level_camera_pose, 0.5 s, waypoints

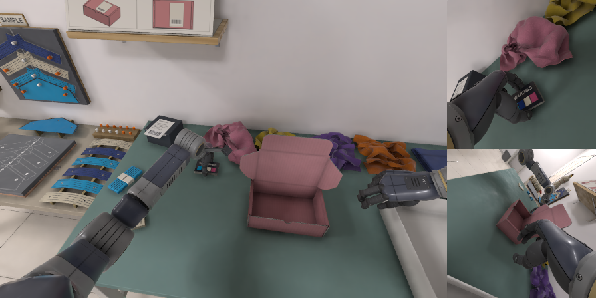R 395 496 333, -13 95 28, -98 -16 10, 31, tips 15 24 125, 24 70 125, 6 70 125, -10 41 65, -22 40 59. L -63 607 576, 0 100 0, -14 0 -99, 54, tips 15 -11 124, 24 -81 126, 6 -80 125, -10 -40 66, -22 -39 59. Base. Head 8 42. Camera 1421, 0 67 74, 100 0 0
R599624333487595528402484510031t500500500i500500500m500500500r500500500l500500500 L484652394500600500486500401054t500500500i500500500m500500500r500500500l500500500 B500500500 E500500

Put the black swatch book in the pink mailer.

Ri500501500l500500499 L484652394500600500486500401037t501484498i500509499m500508498r500500493l501499494
